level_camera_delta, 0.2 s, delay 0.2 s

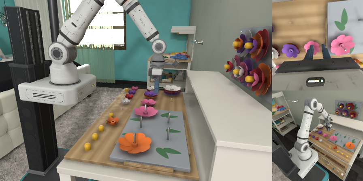R 110 274 830, -1 100 0, -20 0 -98, 27. Base. Camera 1148, 0 32 95, 100 -1 0

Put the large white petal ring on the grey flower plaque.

R551501586501500500500 B500500500
